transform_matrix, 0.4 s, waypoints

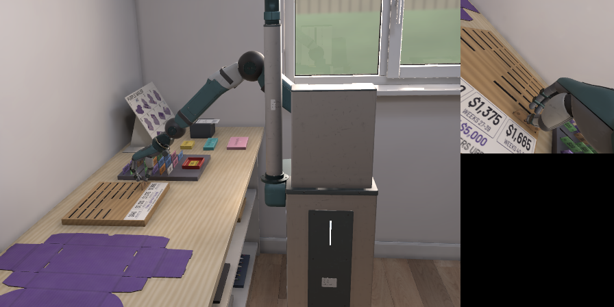R 113 672 62, 7 14 -99, 2 99 14, 9, tips 15 35 124, 24 59 126, 7 59 125. Base. Camera -1532 89 698, 94 14 -31, 14 -99 -4
matrix: -0.997 0.019 0.070 0.113 0.029 0.990 0.141 0.672 -0.066 0.142 -0.988 0.062; gripper: 0.009; thumb: 0.015 0.035 0.124; index: 0.024 0.059 0.126; middle: 0.007 0.059 0.125
base: 0.000 0.000 0.000

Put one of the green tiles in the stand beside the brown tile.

matrix: -1.000 0.004 0.002 0.052 0.004 0.985 0.172 0.706 -0.001 0.172 -0.985 0.073; gripper: 0.010; thumb: 0.016 0.035 0.124; index: 0.024 0.058 0.126
